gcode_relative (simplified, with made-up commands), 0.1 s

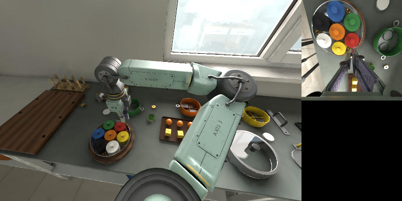R 527 182 131, 1 0 -100, 100 1 1, 4. Base. Camera 237 12 552, 71 10 -70, 14 -99 0

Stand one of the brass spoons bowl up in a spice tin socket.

G91 G1 X-2.0 Y-2.3 Z-7.4 A0.0 B0.0 C0.0 S0.0
